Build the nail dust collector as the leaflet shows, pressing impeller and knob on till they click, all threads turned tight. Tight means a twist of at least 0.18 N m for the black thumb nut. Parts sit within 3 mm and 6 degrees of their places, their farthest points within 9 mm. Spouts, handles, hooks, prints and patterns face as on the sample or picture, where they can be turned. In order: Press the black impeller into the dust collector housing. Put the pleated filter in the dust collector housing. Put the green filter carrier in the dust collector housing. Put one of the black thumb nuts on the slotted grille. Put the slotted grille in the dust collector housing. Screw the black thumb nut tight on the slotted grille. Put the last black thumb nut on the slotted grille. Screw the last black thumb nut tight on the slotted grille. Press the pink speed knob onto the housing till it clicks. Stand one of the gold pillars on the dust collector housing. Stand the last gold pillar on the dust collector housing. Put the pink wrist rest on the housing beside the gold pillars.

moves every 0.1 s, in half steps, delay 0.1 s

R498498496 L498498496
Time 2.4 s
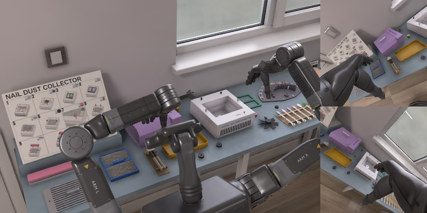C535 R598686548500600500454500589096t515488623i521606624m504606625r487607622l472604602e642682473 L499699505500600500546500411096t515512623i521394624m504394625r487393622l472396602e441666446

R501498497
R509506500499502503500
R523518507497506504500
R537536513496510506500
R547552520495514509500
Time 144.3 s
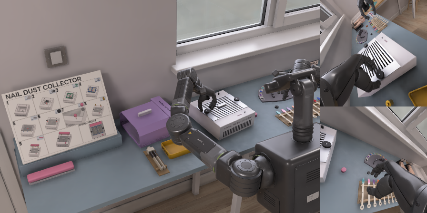C535 R648735613500600500498500600038t515520624i523574625m506574626r490540566l479539560e723705566 L556746603500600499411500454039t515480624i524426625m506427625r490460566l478461560e521714521

R451504565500486500500 L493446503500490500500t500495500i500502500m500503500
R439506582500482500500 L483450515500482500500t500501500m500500501
R435508591502482499500 L462470536501474502500t500501500
R430512585503480501500 L442488550501466502500m500499500
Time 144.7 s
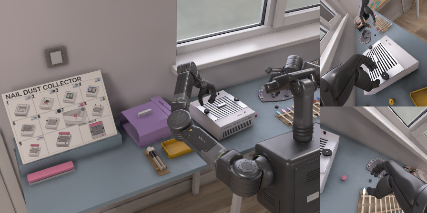C535 R640736625500600499490501600040t515520624i524574625m506575626r490540566l479539560e715705572 L555737604500600499414500448033t515476624i524428625m506429625r490459566l479461560e522709521

R426518562503476501500e433502532 L434498543502462499500
R430526520501472502500 L439496516502462499500
R450530460503474501500 L449496476503462501500
R472540418503476501500 L459502446501462502500e417512433
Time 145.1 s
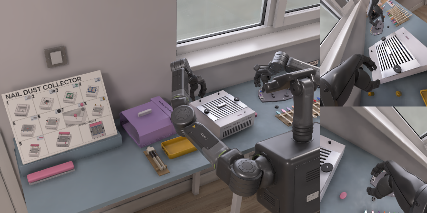C535 R627740638500600499475501597040t515520624i524574625m506575626r490540566l479539560e702706578 L544736613500600499429500430035t515478624i524429625m506428625r490459566l479461560e524706523

R486552407503478501500 L469514431501462502500e412514422
R492564424500480500500 L478530435500464500500e429518425
R495564456498486501500 L487556455502464499500e449528445
R498548481498490501500 L492568475499466498500e470528461
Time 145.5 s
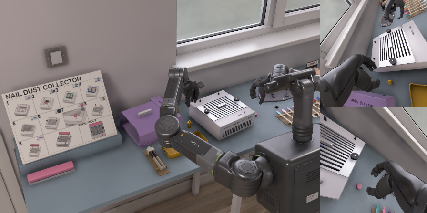C535 R622750623500600501461500592040t515520624i524574625m506575626r490540566l479539560e708710576 L537739602499600500449500414035t515478624i524429625m506428625r490459566l479461560e508709509

R499528494 L498566487499472498500
L500546496500482500500
L501524497
L501506497500498500500
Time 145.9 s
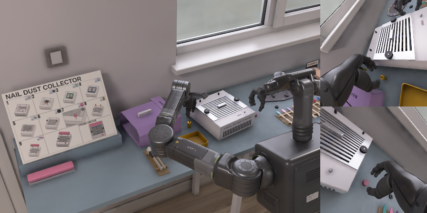C535 R622757621500600500456500590040t515520624i524574625m506575626r490540566l479539560e709713575 L536751599500600500466500406035t515478624i524429625m506428625r490459566l479461560e503713503

hold
hold
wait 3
R497496499
hold
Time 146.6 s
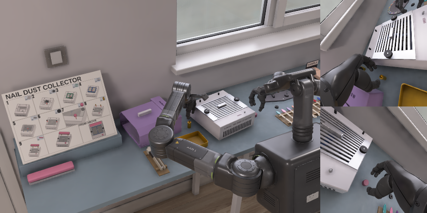C535 R622757621500600500457500590040t515520624i524574625m506575626r490540566l479539560e709713575 L536752599500600500467500406035t515478624i524429625m506428625r490459566l479461560e503714503

hold
hold
R499516498
R497536499
R497548499
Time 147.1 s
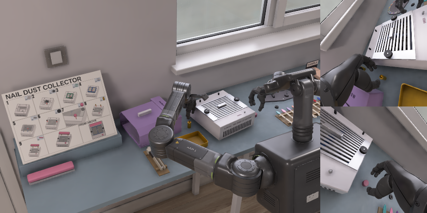C535 R622757621500600500457500590040t515520624i524574625m506575626r490540566l479539560e709713575 L536752599500600500467500406035t515478624i524429625m506428625r490459566l479461560e503714503

R498544501
R499534498
R501526497 L501498497
R500512496
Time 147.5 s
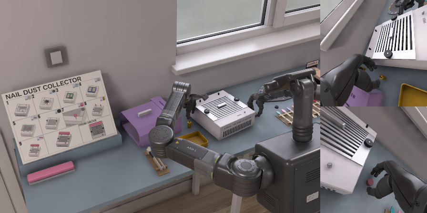C535 R621767621500600500457500590040t515520624i524574625m506575626r490540566l479539560e708717575 L536752599500600500467500406035t515478624i524429625m506428625r490459566l479461560e503714503

R499504498
R499498498
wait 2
Rt500505500i500495500m500494500
hold
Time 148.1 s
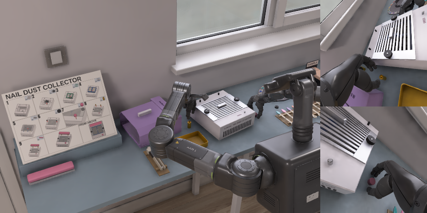C535 R621769621500600500457500590040t515520624i524574625m506575626r490540566l479539560e708718575 L536752599500600500467500406035t515478624i524429625m506428625r490459566l479461560e503714503

Rt500505500i500495500m500494500
Rt500504500i500495500m500494500
Rt500504500i500495500m500494500
Rt500504500i500495500m500494500
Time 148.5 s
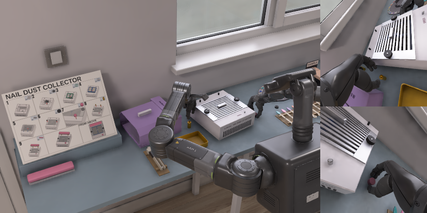C535 R621769621500600500457500590028t515525624i524569625m506568626r490540566l479539560e708718575 L536752599500600500467500406035t515478624i524429625m506428625r490459566l479461560e503714503

Rt500504500i500495500m500494500
Rt500504500i500495500m500494500
Rt500499500i500495500m500499499
Ri500494500m500500499
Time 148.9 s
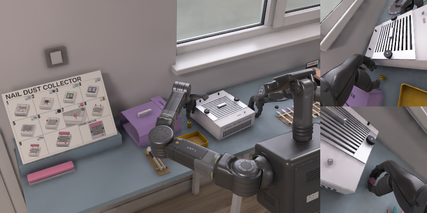C535 R621768621500600500457500590019t515528625i524563626m506561626r490540566l479539560e708718575 L536752599500600500467500406035t515478624i524429625m506428625r490459566l479461560e503714503

Rt501513496i499495498m500493497r500500499l500500499
Rt503526491i498491496m499488495r500500497l501500497
Rt503527491m499488495
Rt502523493r500500497l501501497
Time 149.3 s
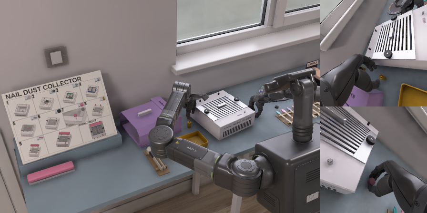C535 R621768621500600500457500590016t515529624i524560625m506559625r490540565l479539559e708718575 L536752599500600500467500406035t515478624i524429625m506428625r490459566l479461560e503714503

Ri499489496r500500497l501501497
Rr500500497
Rt502522492i498488496r500500497l500500498
Rt502523492m500488495r500500497l500500498
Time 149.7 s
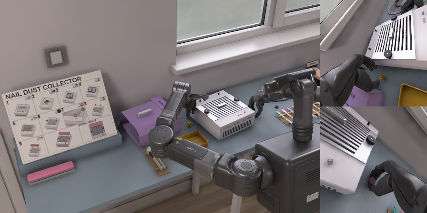C535 R621769621500600500457500590015t515530624i524561625m506559625r490540561l479540555e708718575 L536752599500600500467500406035t515478624i524429625m506428625r490459566l479461560e503714503

Rl500500498
R499494498r500501497l500501498
R499478498t502524491e499486503
R499456498
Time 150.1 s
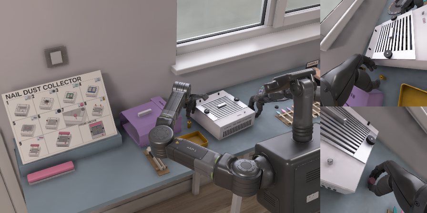C535 R621768621500600500457500590015t515530624i524561625m507559625r491540558l479540553e708718575 L536752599500600500467500406035t515478624i524429625m506428625r490459566l479461560e503714503

R501432497t502525491m499487494r499501499l500501499
R499412498i498487495
R496396500t502526490m499486493r499501499
R486390507i498486495r500502499e474456510
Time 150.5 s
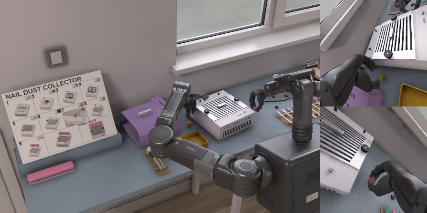C535 R621757621500600500457500590015t515531624i524561625m507559625r490541556l478541551e708713576 L536752599500600500467500406035t515478624i524429625m506428625r490459566l479461560e503714503

R458404520t502527489
R430426535t502528489m498485493
R406460545
R400482541t503529488i497485494m498484492
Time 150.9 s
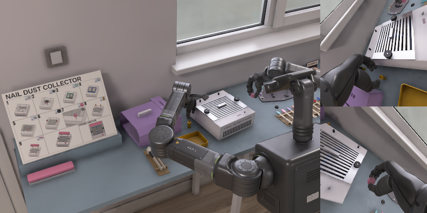C535 R614739625500600500457500590014t515531624i524561625m507559625r490543556l478542551e700705579 L537752599500600500467500406035t515478624i524429625m506428625r490459566l479461560e503714503

R414494501
R439498452e452488507
R478498408
R512496390t500520493i497489496m502488494
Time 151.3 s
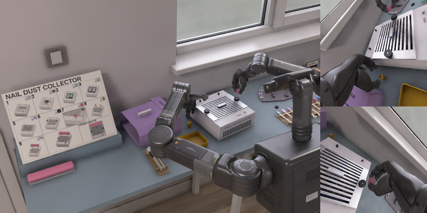C535 R598738627500600499457501590012t516532624i524560625m503558625r490543556l478542551e684703583 L536752599500600500467500406035t515478624i524429625m506428625r490459566l479461560e503714503

R529498384t500522492i497488496
R531502392t500525491i497487495m502486493
R524514420t500528489i497485494m500485492
R515524448e514506498
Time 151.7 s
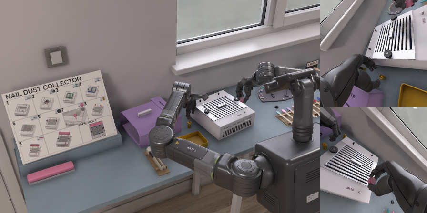C535 R601737606500600500457499590014t516531624i524561625m506559625r490543556l478542551e690703582 L536752599500600500467500406035t515478624i524429625m506428625r490459566l479461560e503714503

R508520476
R502510490t499521493i498489496m501488494
Rt499519493i499489496
hold
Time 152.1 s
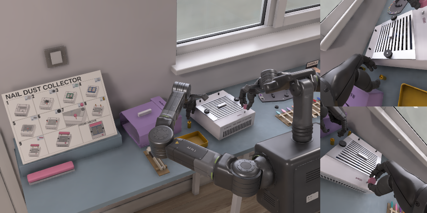C535 R602741599500600500457500590013t516531624i523561625m504559625r490543556l478542551e692704581 L536752599500600500467500406035t515478624i524429625m506428625r490459566l479461560e503714503

Rt499520493m501489494
hold
hold
hold
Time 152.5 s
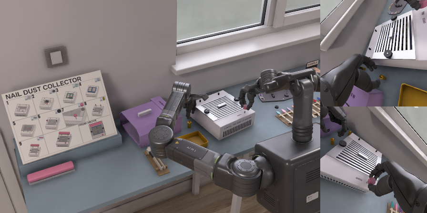C535 R602741599500600500457500590014t515530624i525560625m507559625r490543556l478542551e692704581 L536752599500600500467500406035t515478624i524429625m506428625r490459566l479461560e503714503

hold
R499508498
R498518496t502521493
R498522496
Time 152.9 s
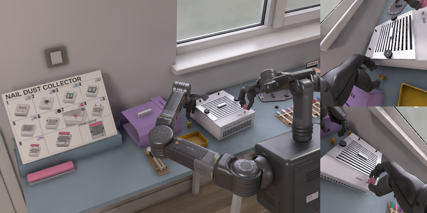C535 R602742599500600500457500590015t514530624i525560625m507560625r490543556l478542551e692704581 L536752599500600500467500406035t515478624i524429625m506428625r490459566l479461560e503714503

R498516496t503523492m498487494
R499512498i497489496
R501510497t503524492m499486494
R501510497t502520493i497490496m500488494
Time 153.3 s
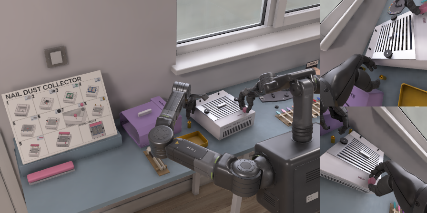C535 R602746599500600500457500590014t514531624i524560625m505559625r490543556l478542551e692706582 L536752599500600500467500406035t515478624i524429625m506428625r490459566l479461560e503714503

R501510497
hold
R501502497
Rt501522493i498489496m500487494
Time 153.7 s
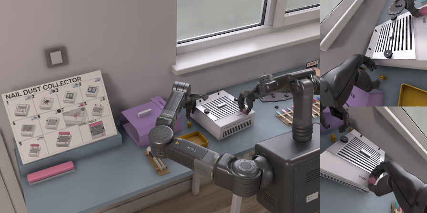C535 R602748599500600500457500590014t515531624i523561625m505559625r490543556l478542551e692707582 L536752599500600500467500406035t515478624i524429625m506428625r490459566l479461560e503714503

Rt502525491i498487495m500486493
Rt502527489i498486495m500485492
Rt501514496i499493498m500492497
R501498497t500499500i499500500m501500500
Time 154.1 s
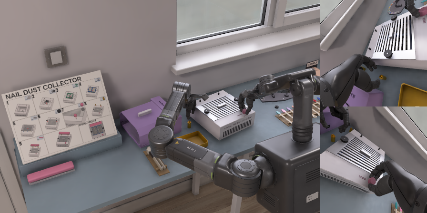C535 R602748599500600500457500590014t515531624i524560625m505559625r490543556l478542551e692707582 L536752599500600500467500406035t515478624i524429625m506428625r490459566l479461560e503714503

Ri499501500m500501500
Rt500498500i499502500m500502500
Rt500498500i500502500m500502500
Rt500498500i500502500m500503500
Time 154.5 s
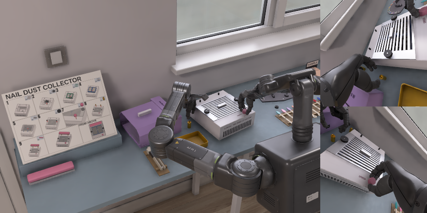C535 R602748599500600500457500590018t515529624i523563625m505561625r490543556l478542551e692707582 L536752599500600500467500406035t515478624i524429625m506428625r490459566l479461560e503714503

Rt500493500i500508500m500510500r500498504l500500502
Rt500495500m501510500l500499503
R500496500t500496500m501507500r500498507l501498506
Rm501502500
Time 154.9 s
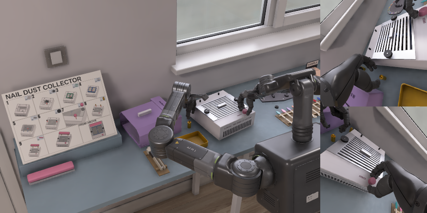C535 R602748599500600500457500590031t515523624i523569625m505569625r490541559l478541553e692707582 L536752599500600500467500406035t515478624i524429625m506428625r490459566l479461560e503714503

Rl500500503
R502494499r500500502l500500502
R501480497i501502500r500500502l500500502
R500464500r500500502
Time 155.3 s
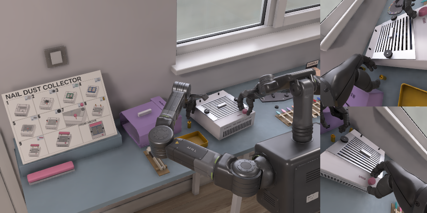C535 R602747599500600500457500590033t515522624i523570625m506571625r490541563l478540557e692707582 L536752599500600500467500406035t515478624i524429625m506428625r490459566l479461560e503714503

R492466515r500500502
R484482532502500499500
R484500532i500499500
R492512520e490500503
